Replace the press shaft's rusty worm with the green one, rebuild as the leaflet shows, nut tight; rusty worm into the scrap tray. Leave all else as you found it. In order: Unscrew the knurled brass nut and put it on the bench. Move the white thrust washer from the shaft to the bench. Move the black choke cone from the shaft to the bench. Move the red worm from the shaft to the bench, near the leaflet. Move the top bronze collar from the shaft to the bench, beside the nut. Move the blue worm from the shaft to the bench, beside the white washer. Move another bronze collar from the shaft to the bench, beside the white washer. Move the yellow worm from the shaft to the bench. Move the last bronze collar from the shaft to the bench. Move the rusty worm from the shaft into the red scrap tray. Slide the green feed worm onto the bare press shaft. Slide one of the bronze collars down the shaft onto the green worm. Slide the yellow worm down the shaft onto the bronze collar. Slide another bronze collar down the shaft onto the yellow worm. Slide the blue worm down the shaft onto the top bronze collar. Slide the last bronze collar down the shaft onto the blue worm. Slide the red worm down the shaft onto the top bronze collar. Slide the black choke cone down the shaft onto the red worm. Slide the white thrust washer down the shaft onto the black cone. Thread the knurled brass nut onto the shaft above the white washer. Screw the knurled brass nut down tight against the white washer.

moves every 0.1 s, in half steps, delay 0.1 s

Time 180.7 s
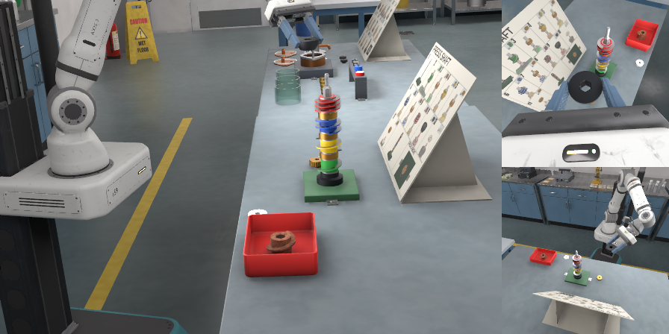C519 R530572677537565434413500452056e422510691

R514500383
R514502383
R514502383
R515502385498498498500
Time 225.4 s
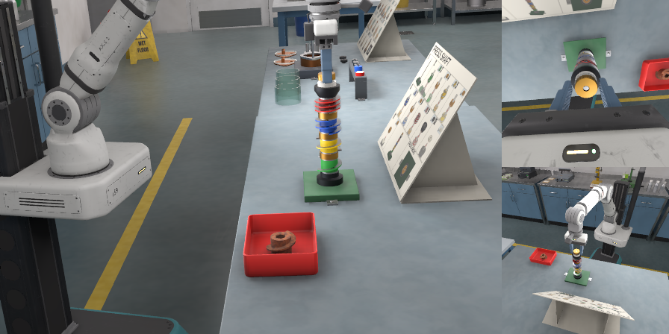C519 R536585634500600501494501400046e446526659

R500500498500450500500
R500500500498404500500
R500498500498380500500
R500498500500376500500
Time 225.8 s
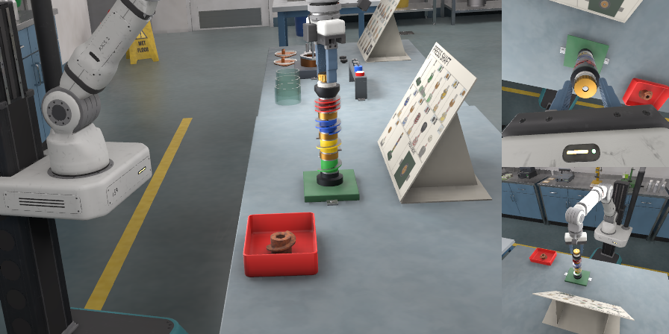C519 R536585634500600500538500407046e446526659

R500500498500376502500
R498500500500374500500
R500500502498374500500
R500498500498376500500
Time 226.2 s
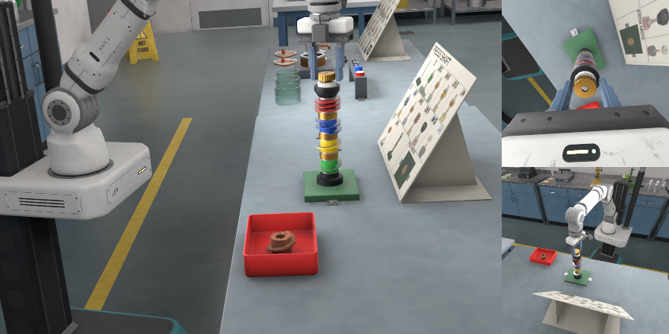C519 R536585634500600500596500471046e446526659

R500500500500376500500
R500500498500374502500
R498498498498374500500
R500498500498376500500
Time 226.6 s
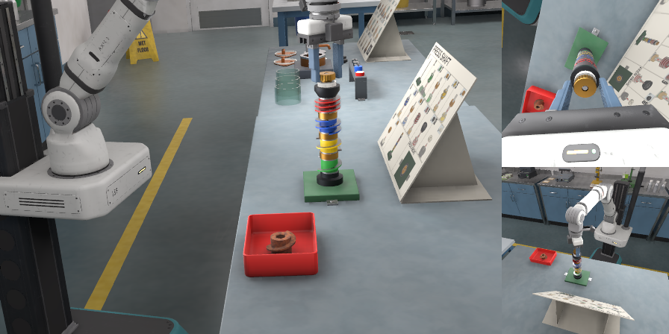C519 R536585634500600500583500556046e446526659

R498498502500376500500
R500500500500374502500
R500500500498374500500
R500500500498376500500
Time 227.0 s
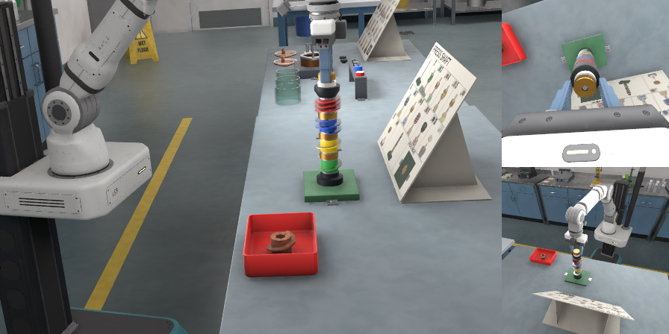C519 R535585634500600500520500598046e445526659

R500498500500376500500
R500500500500376502500
R500500500498374500500
R498500502498374500500
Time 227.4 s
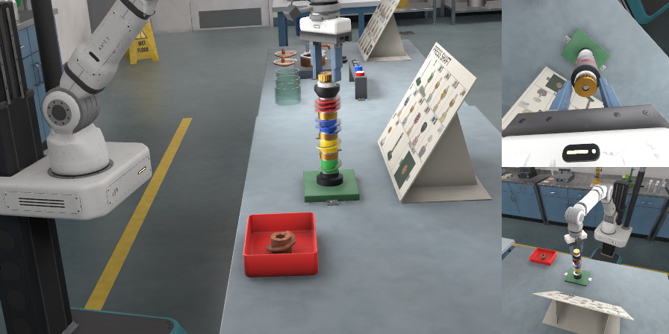C519 R536585634500600500437500577046e445526659

R498498500500376500500
R500500500500384500500
R500500500500424500500
hold
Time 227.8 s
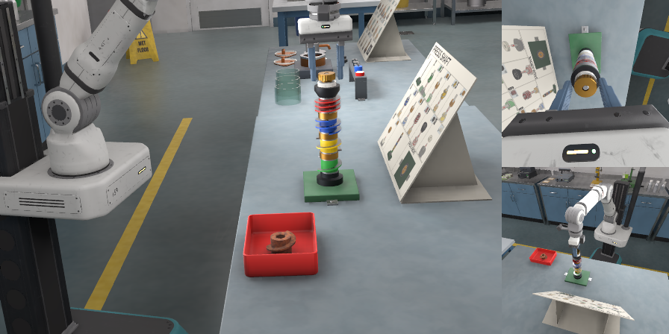C519 R536585634500600501400500494046e445526659

R500498500500494500500
hold
hold
R500500500500502500474
hold
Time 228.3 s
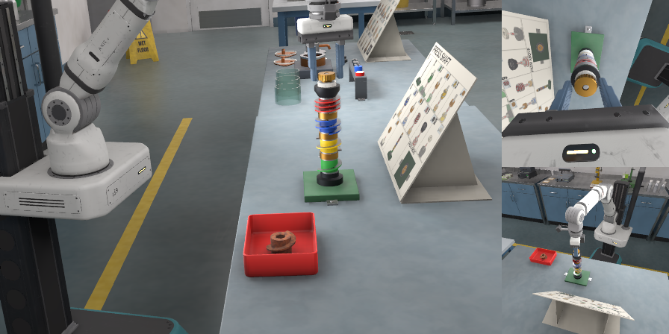C519 R536585634500600501401500487046e445526659

hold
hold
hold
hold
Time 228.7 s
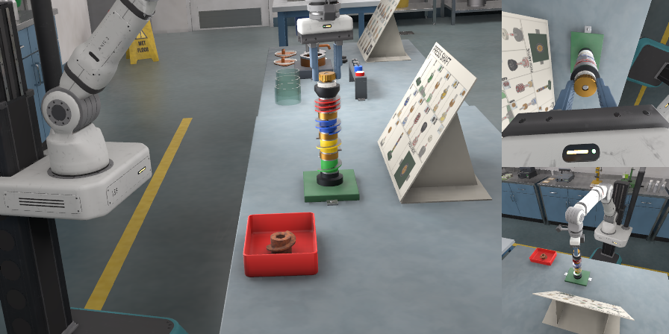C519 R535585634500600501401500488037e445526659

R500500500500508500500
R500500500500546500500
R500500500500586500500
R500500500500610500500
R500500500500616498500
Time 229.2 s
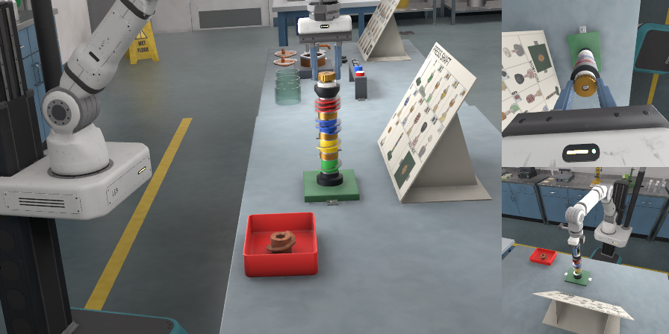C519 R535585634500600500402500519037e445526659

R500500500500616498500
R500500500500616498500
R500500500500616498500
R500500500500616498500
